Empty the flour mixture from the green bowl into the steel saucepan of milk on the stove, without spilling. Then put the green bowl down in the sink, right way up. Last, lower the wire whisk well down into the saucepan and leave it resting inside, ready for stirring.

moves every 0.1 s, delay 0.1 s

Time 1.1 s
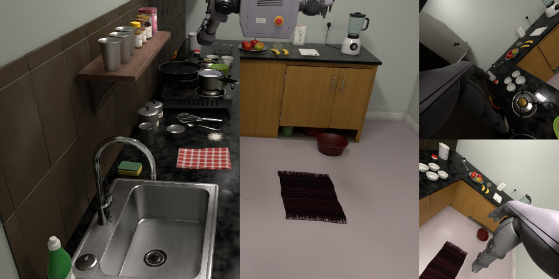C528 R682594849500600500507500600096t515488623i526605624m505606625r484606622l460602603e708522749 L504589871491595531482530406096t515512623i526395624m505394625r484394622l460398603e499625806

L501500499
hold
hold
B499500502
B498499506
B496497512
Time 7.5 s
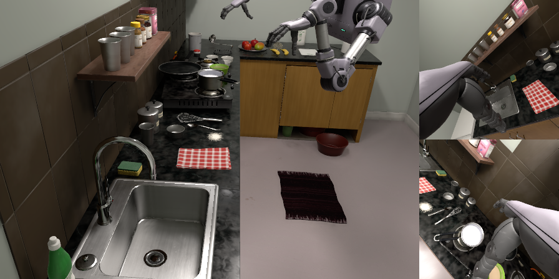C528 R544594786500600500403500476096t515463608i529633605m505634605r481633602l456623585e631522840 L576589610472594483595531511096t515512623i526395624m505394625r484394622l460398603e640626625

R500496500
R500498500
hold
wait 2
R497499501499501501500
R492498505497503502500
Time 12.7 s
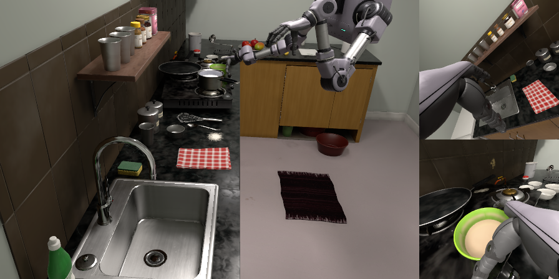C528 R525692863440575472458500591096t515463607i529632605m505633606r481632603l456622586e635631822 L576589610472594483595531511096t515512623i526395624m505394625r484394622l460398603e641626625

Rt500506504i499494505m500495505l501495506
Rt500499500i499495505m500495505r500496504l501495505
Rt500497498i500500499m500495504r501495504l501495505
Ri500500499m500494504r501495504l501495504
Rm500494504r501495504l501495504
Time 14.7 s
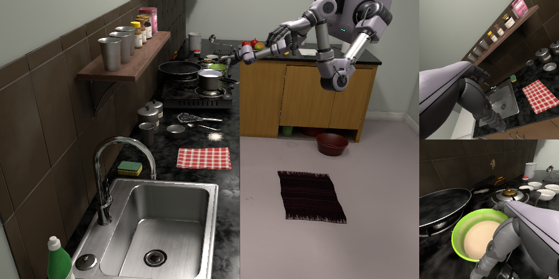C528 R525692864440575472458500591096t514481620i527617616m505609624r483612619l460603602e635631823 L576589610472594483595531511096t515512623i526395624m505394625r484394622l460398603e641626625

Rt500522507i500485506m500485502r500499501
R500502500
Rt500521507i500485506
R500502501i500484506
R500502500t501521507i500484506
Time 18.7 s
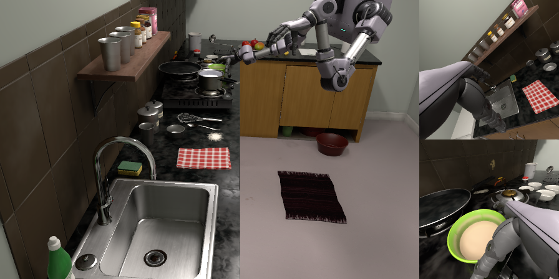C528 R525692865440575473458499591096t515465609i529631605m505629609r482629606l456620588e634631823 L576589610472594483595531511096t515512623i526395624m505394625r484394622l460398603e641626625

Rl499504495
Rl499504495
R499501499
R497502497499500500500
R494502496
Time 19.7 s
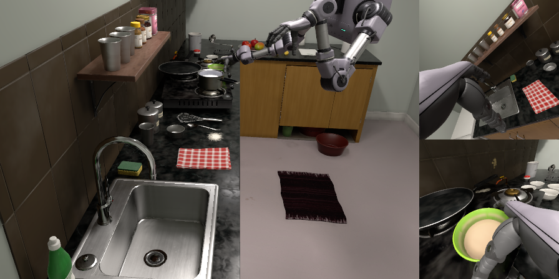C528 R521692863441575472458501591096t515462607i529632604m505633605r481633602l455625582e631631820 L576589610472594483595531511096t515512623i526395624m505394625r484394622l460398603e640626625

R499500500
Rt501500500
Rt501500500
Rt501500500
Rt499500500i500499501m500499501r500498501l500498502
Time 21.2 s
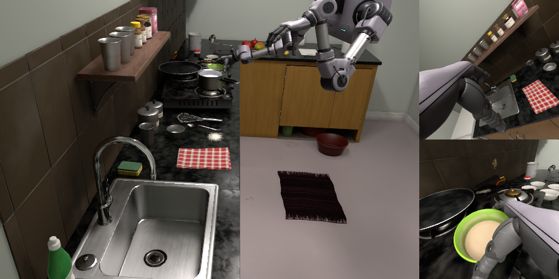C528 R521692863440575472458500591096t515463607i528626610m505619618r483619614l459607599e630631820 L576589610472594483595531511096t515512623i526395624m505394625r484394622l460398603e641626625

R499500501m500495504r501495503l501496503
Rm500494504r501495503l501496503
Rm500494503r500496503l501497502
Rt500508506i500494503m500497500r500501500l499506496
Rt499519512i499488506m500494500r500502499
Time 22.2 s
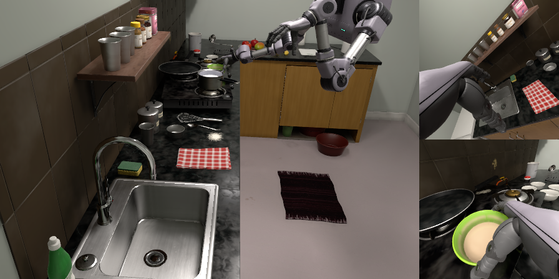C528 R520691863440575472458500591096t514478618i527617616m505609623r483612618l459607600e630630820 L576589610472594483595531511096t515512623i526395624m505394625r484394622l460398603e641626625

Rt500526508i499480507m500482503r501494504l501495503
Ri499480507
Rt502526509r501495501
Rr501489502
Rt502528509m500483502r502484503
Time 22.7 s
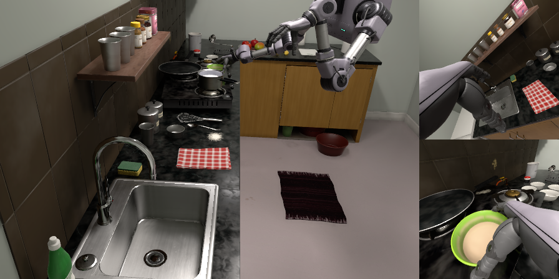C528 R520691863440575472458500591096t514474617i527617617m505609625r484602622l460602603e630630820 L576589610472594483595531511096t515512623i526395624m505394625r484394622l460398603e641626625

Rt501531510i498481506m500484502r501484502
Ri498487505r501484501
Rm500484502r501484501
Rt499528509r501484501
hold
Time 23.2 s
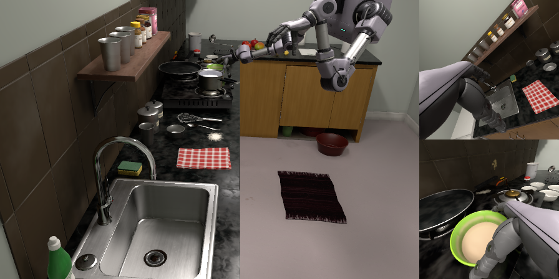C528 R520691864440575472458500591096t515476618i527616617m505608625r485597624l460602603e630630820 L576589610472594483595531511096t515512623i526395624m505394625r484394622l460398603e641626625

hold
Rt498530509m500485501
hold
hold
R500501499
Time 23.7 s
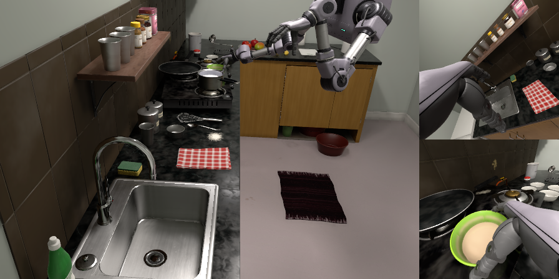C528 R520691864440575472458500591096t515477618i527616617m505608625r485597624l460602603e630630820 L576589610472594483595531511096t515512623i526395624m505394625r484394622l460398603e641626625

R500499499
R500496498
R500492498
R499486498500499500500t500519505
R498481498t503501500i501497501r500497500
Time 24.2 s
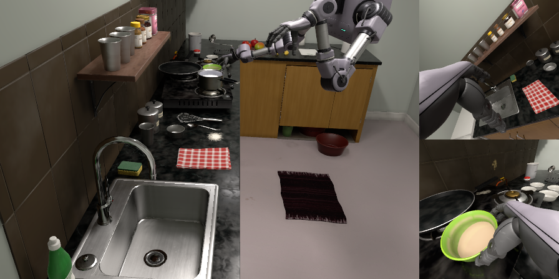C528 R521688863440575472457500591082t513502626i526605622m505593626r486581625l460602603e632630822 L576589610472594483595530511096t515512623i526395624m505394625r484394622l460398603e640626625

R499478496500499500500t500503500
R500475493500498500500r500499500
R501478491500497500500
hold
hold
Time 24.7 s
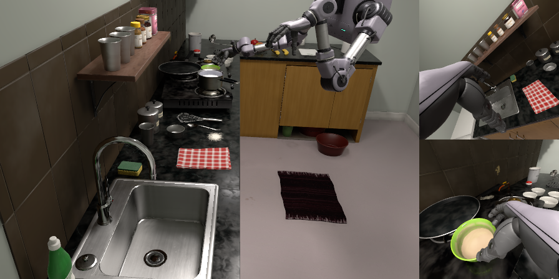C528 R521678860441575470455500589079t513505626i526604622m505593626r486580625l460602603e638627829 L576589610472594483595531511096t515512623i526395624m505394625r484394622l460398603e641626625

hold
hold
hold
hold
hold
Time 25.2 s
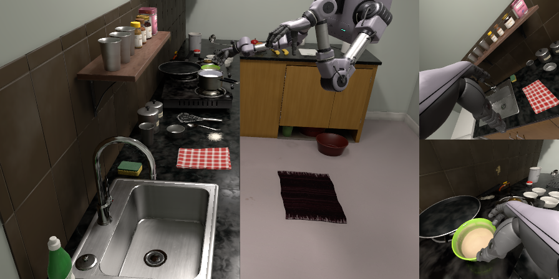C528 R521678860441575470455500589079t513505626i526604622m505593626r486580625l460602603e638627829 L576589610472594483595531511096t515512623i526395624m505394625r484394622l460398603e641626625

hold
hold
hold
hold
hold
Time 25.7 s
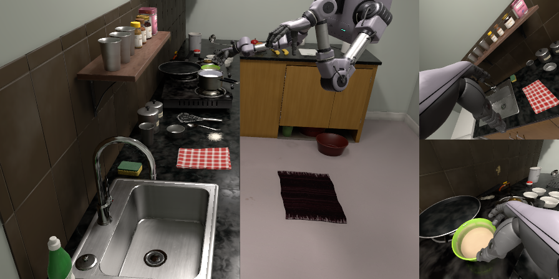C528 R521678860441575470455500589079t513505626i526604622m505593626r486580625l460602603e638627829 L576589610472594483595531511096t515512623i526395624m505394625r484394622l460398603e641626625

hold
hold
hold
hold
hold
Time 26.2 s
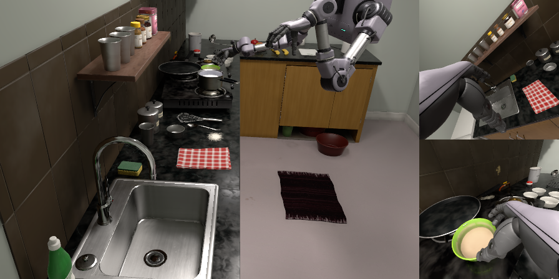C528 R521678860441575470455500589079t513505626i526604622m505593626r486580625l460602603e638627829 L576589610472594483595531511096t515512623i526395624m505394625r484394622l460398603e641626625

hold
hold
hold
hold
hold
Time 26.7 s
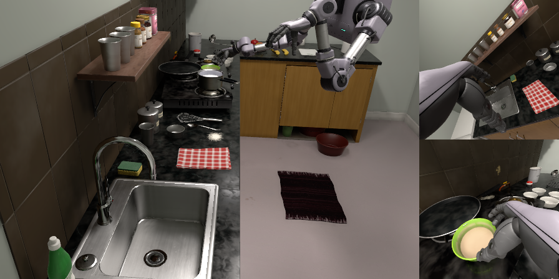C528 R521678860441575470455500589079t513505626i526604622m505593626r486580625l460602603e638627829 L576589610472594483595531511096t515512623i526395624m505394625r484394622l460398603e641626625

Rt500499500
Rt501492499i501506498m500504499r500500498l500501499
Rt501490499i501509497m500508499r500502498l500502499
Rt502487497i501513494m500512499r499507498l499505497
Rt501487496i501513492m500513498r499514499l498508495
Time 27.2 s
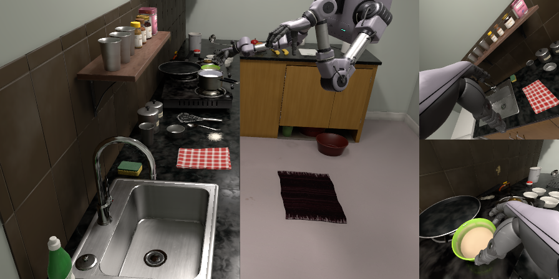C528 R521678860441575470455500589094t514496625i527612619m505598625r486581623l460604602e638627829 L576589610472594483595531511096t515512623i526395624m505394625r484394622l460398603e641626625

Rt501487495i501512492m500512497r498518499l498507495
Rt500487494i501511491m500509495r498520499l498510492
Rt500487494i501509492m500508495r498518496
Rt500488494i501507494m500512492r498521490l498509491
Rt500490493m500513491r498519488l498510488
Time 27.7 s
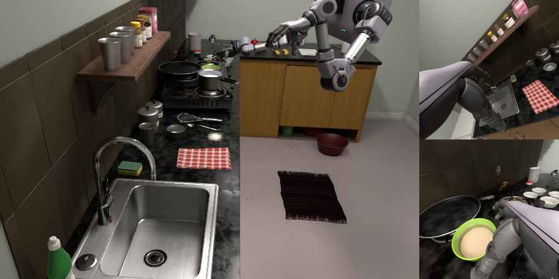C528 R521678860441575470455500589096t515476617i529630606m505617618r483612618l457617591e638627829 L576589610472594483595531511096t515512623i526395624m505394625r484394622l460398603e641626625

Rt500488491m500513490r498516488
Rt500487490m500507494r499513489
Rm500507494
Rt500495496r499505495
Rt500498498m500503497
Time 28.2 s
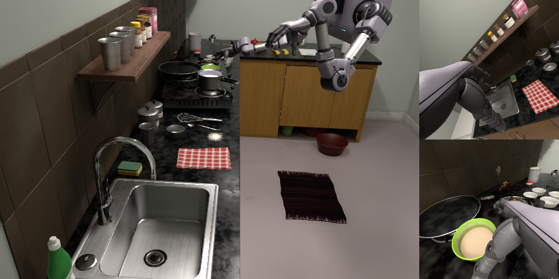C528 R521678860441575470455500589096t515463608i529632605m505632607r481632603l455623584e638627829 L576589610472594483595531511096t515512623i526395624m505394625r484394622l460398603e641626625

R497503500500501500500r500501499
R494507499
R490511498500502500500
R488514498
R488515497500502500500
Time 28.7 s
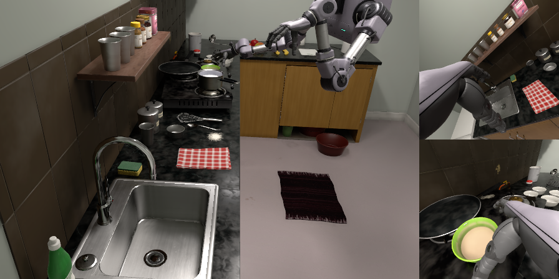C528 R517682859441575471457500590096t515463607i529632605m505633605r481633601l455623584e632629823 L576589610472594483595531511096t515512623i526395624m505394625r484394622l460398603e640626625

R489514497
R491514497
R491512497500501500500
R492511497
R493510497
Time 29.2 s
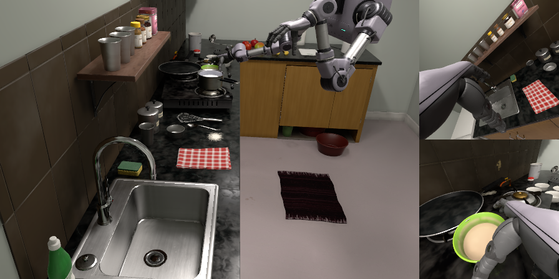C528 R512689857440575472458500591096t515463607i529632605m505633605r481633601l455623584e622630815 L576589610472594483595531511096t515512623i526395624m505394625r484394622l460398603e640626625

R495508497
R496506498
hold
hold
hold
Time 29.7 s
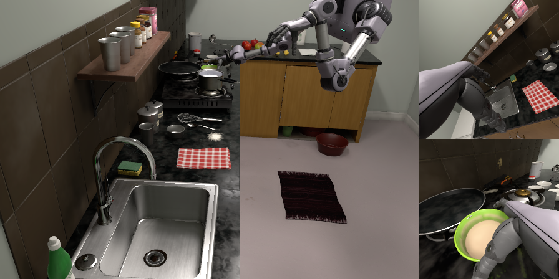C528 R510691857440575472458500591096t515463607i529632605m505633605r481633601l455623584e617629811 L576589610472594483595531511096t515512623i526395624m505394625r484394622l460398603e640626625

Ri500498502m500498502r500498502l501497503
Rt500503502i499495505m500495505r501495505l501495506
Rl501495506
R500500501t500504502i499495505m500495505r501495504l501495505
Rt500505503i499494505m500494505r501495504l501495505
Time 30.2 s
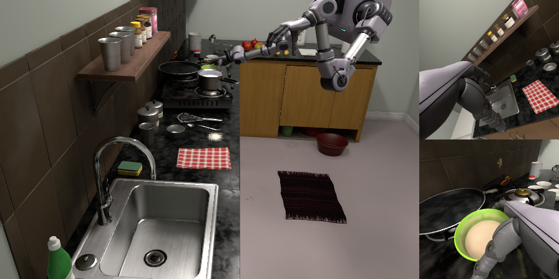C528 R510692857440575472458500591096t515466609i528627610m505628611r482628606l457617592e617629811 L576589610472594483595531511096t515512623i526395624m505394625r484394622l460398603e641626625

Rt500504504i499494504m500494504r501495504l501495504
Rt500499499i500498501m500494504r500496504l501495504
Rt500499499m500495504r500496504l501495503
Rm500495504r500495504l501496503
Rm500495503r501494504l501496503
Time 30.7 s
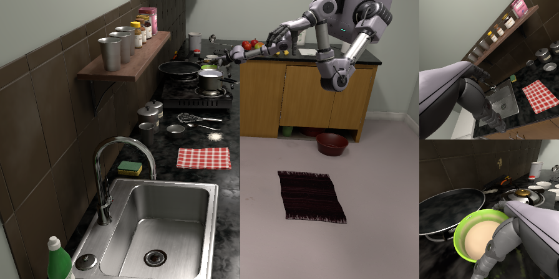C528 R510691857440575472458500591096t515465609i528624612m505619618r482621613l459608598e617629812 L576589610472594483595531511096t515512623i526395624m505394625r484394622l460398603e641626625

Rm500495503r501494504l501496503
Rm500495503r501495503l501496503
Rt500505503i500497501m500499500r500498501l499504497
Rt500516509i500491504m500496500
Rt499527514i499485506m500493500
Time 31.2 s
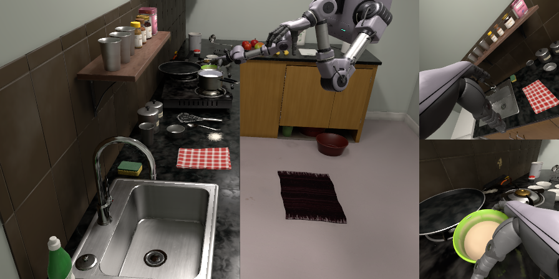C528 R510691857440575472458500591096t515469613i528622613m505616619r483615617l459608599e617629812 L576589610472594483595531511096t515512623i526395624m505394625r484394622l460398603e641626625

Rt499528512i499484507m500490502
Rt499523508i499481508m500485504r500500501
Rt500525508i499479509m500485505r500496503l501496503
R500502500t500526508i499478508r501495503l501495504
R499502500t501526509i499479508
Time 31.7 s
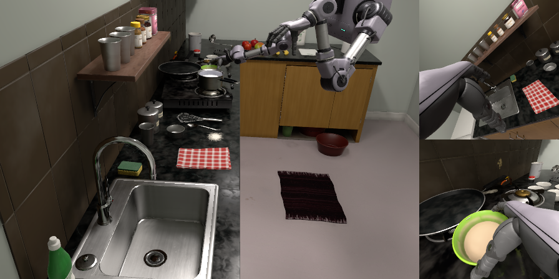C528 R510691857440575472458500591096t514477618i527618616m505611622r483612619l459607600e617629812 L576589610472594483595531511096t515512623i526395624m505394625r484394622l460398603e641626625

Ri499479507r500498501
hold
R499503500t501527509i499479507m500487502
hold
R499503500
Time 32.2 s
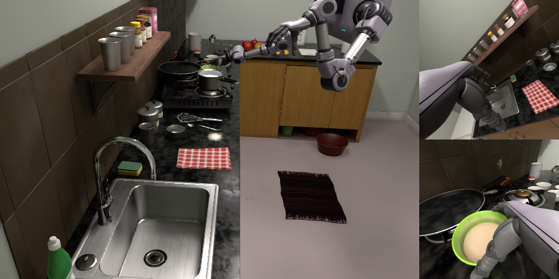C528 R509691858440575473458500591096t514476617i527618616m505611622r484610620l460605601e616628811 L576589610472594483595531511096t515512623i526395624m505394625r484394622l460398603e641626625

Rt501525509i499479507
hold
hold
Rt501526509i499479507m499487502
hold
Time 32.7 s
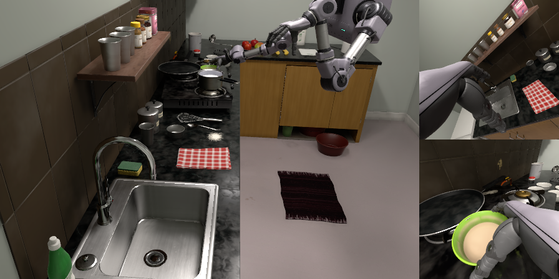C528 R509691858440575473458500591096t514474617i527618616m505611623r484610620l460605601e616628811 L576589610472594483595531511096t515512623i526395624m505394625r484394622l460398603e641626625

hold
Ri499478507m499486502
hold
Rt501521508i499478507m499486502
Ri499478507m499486502
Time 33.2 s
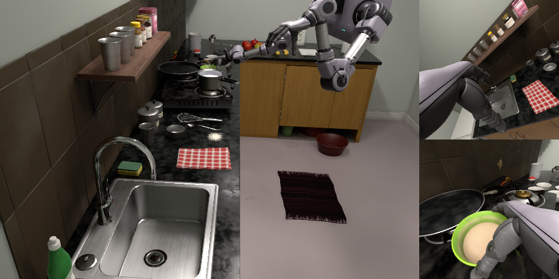C528 R509691858440575473458499591096t514477618i527617617m505610623r484610620l460605601e615628811 L576589610472594483595531511096t515512623i526395624m505394625r484394622l460398603e641626625

Rt501522508i499478507m499487502
Rt501523509i499479507m499487502
Rt502522509r501493502
Ri498483506r502484503
Rr502484503
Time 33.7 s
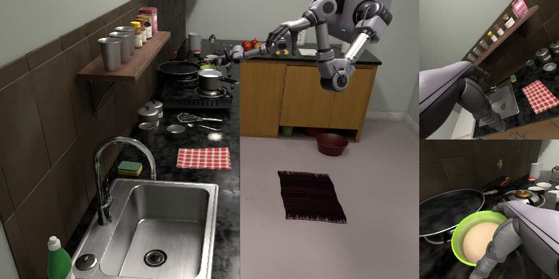C528 R509691858440575473458499591096t515473616i527617617m505610623r484602622l460605601e615628811 L576589610472594483595531511096t515512623i526395624m505394625r484394622l460398603e641626625

Rt501523509r501484502
Rt500523509m500488502r501484501
Rt499523509
Rt498524509i499486505m500489502
Rr501486501
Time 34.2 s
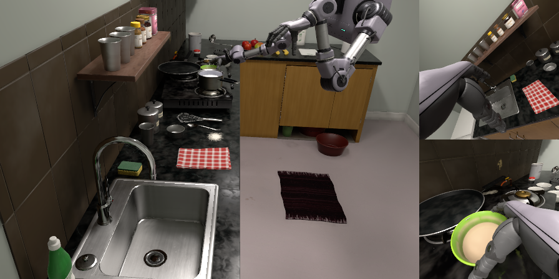C528 R509691858440575473458499591096t516472616i527617617m505609623r485598622l460605601e615628811 L576589610472594483595531511096t515512623i526395624m505394625r484394622l460398603e641626625

hold
Rt497521508
hold
hold
hold
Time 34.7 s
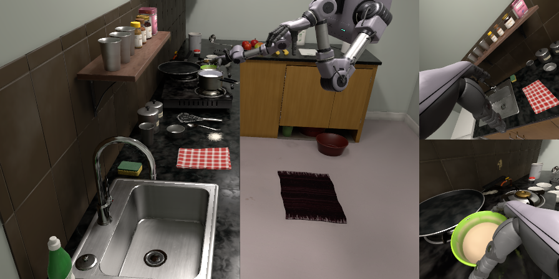C528 R509691858440575473458499591096t515472616i527617617m505609623r485598622l460605601e615628811 L576589610472594483595531511096t515512623i526395624m505394625r484394622l460398603e641626625

R502502498
R503502498
R505502499
R507502500
R509502501
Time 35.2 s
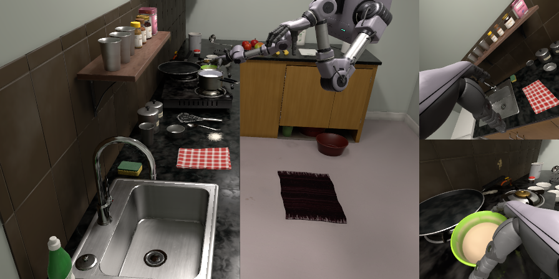C528 R510691858440575473458500591096t515472616i527617617m505609623r485598623l460605601e618629812 L576589610471594483595531511096t515512623i526395624m505394625r484394622l460398603e641626625

R511502502
R512501502
R513501502
R513501502
R512500502
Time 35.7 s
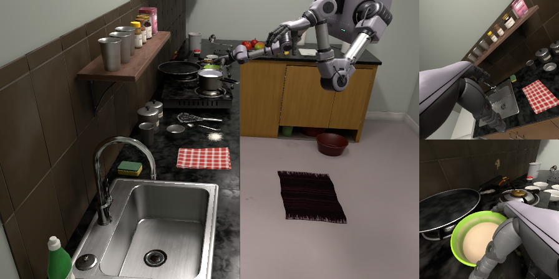C528 R516691859440575472458500591096t515472616i527617617m505609623r485598623l460605601e626631816 L576589610472594483595531511096t515512623i526395624m505394625r484394622l460398603e640626625

R511499501
R509498501
R507497501500499500500
R505496501
R504496501
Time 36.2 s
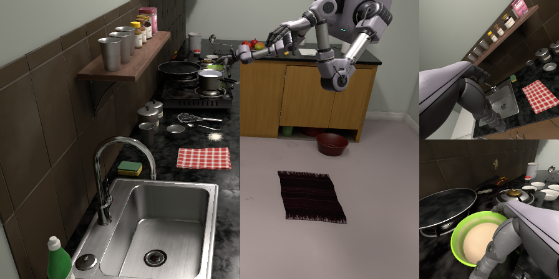C528 R521690860441575472458500591096t514473616i527616617m505609623r485598622l460605601e632631820 L576589610472594483595530511096t515512623i526395624m505394625r484394622l460398603e640626625

R503496501
R502496501
R502497501
R502498501
hold
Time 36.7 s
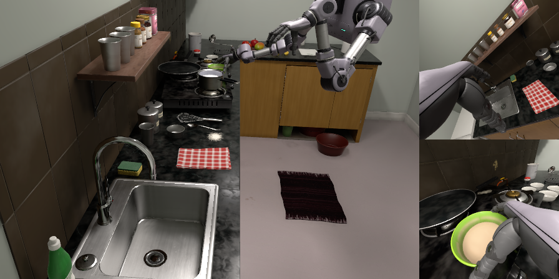C528 R522689860441575472458500591096t514473616i527616617m505609623r485598622l460605601e634631822 L576589610472594483595531511096t515512623i526395624m505394625r484394622l460398603e640626625

hold
hold
R500498500
R500497500
R500496500
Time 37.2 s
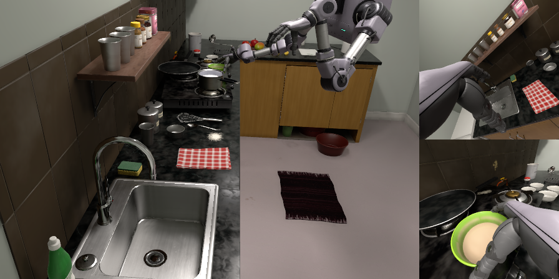C528 R522688860440575472458500591096t514473616i527616617m505609623r485598623l460605601e635631823 L576589610472594483595530511096t515512623i526395624m505394625r484394622l460398603e640626625

R500494500
R500490500
R500486499
R500483497
R500481495500499501500
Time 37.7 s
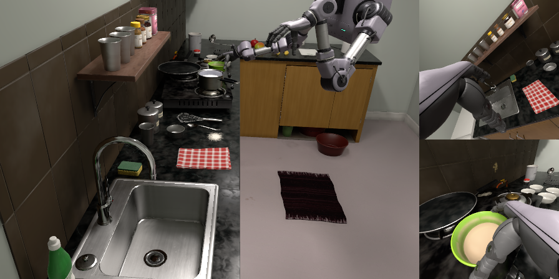C528 R522683859440575472458500591096t514473616i527616617m505609623r485598622l460605601e638629826 L576589610472594483595531511096t515512623i526395624m505394625r484394622l460398603e641626625

R500478493500498501500
R500477491500497500500
R500475486500496500500
R501475483500495500500
R501476480500493500500
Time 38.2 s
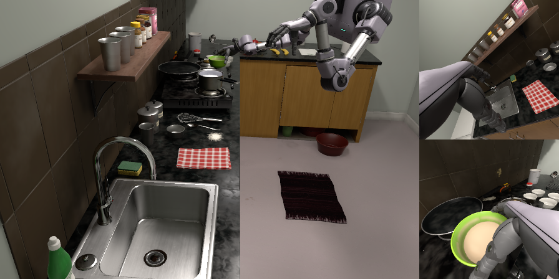C528 R523670853442575469453499588096t514473616i527616617m505609623r485598623l460605601e643624833 L576589610472594483595530511096t515512623i526395624m505394625r484394622l460398603e641626625

R501478477499493500500
R500479474499492500500
R501482472500491500500
R501485470500491500500
R501487468500490500500
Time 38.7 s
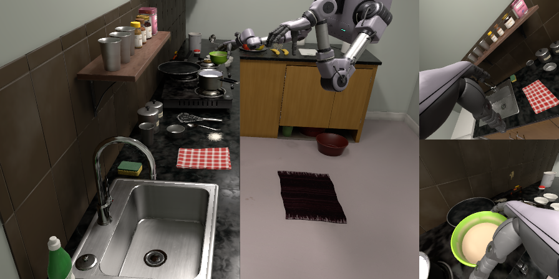C528 R524660839447575461440500580096t514473616i527616617m505609623r485598623l460605601e647619839 L576589610472594483595530511096t515512623i526395624m505394625r484394622l460398603e641626625

R501490467499490500500
R501492469500491500500
R501494471500491500500
R500496474500492500500
R500498481500494500500
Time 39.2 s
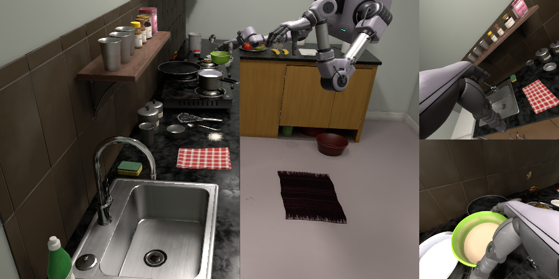C528 R525657822454575453428500569096t514473616i527616617m505609623r485598623l460605601e647621838 L576589610472594483595530511096t515512623i526395624m505394625r484394622l460398603e640626625

R500498487500496500500
R500498492
R500499496499499500500
R500500498
hold
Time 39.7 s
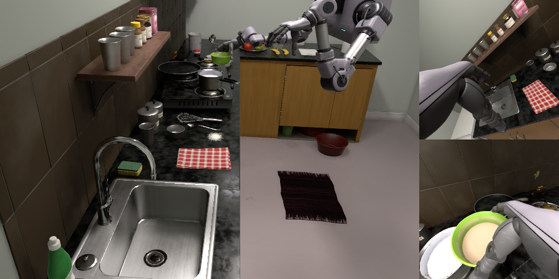C528 R525657818456575451425500566096t514473616i527616617m505609623r485598622l460605601e647622836 L576589610472594483595531511096t515512623i526395624m505394625r484394622l460398603e640626625

hold
hold
R499498500503499499500
R497498498505499498500
R495497496508499496500
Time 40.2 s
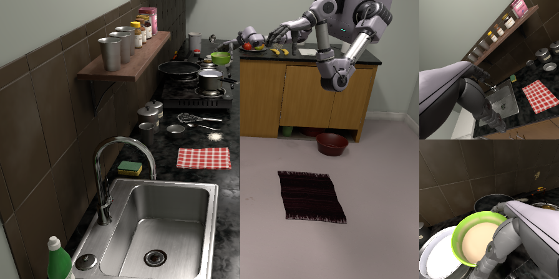C528 R525656818458577453425499566096t514473616i527616617m505609623r485598623l460605601e646623835 L576589610472594483595530511096t515512623i526395624m505394625r484394622l460398603e641626625

R494497495510499495500
R493496495512498494500
R493496493513498493500
R492496491514498493500
R492496490514498493500
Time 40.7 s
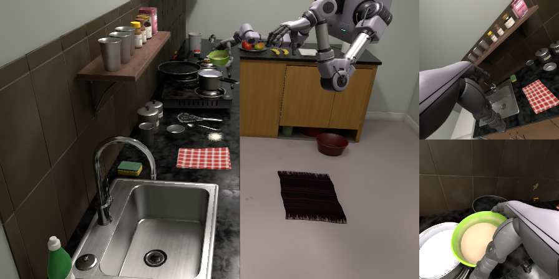C528 R522655815468590471422493563096t514473616i527616617m505609624r485598623l460605601e637631824 L576589610472594483595531511096t515512623i526395624m505394625r484394622l460398603e640626625

R493496490514498494500
R493496490513499494500
R494497490512499494500
R494497491511499494500
R495497493511499495500
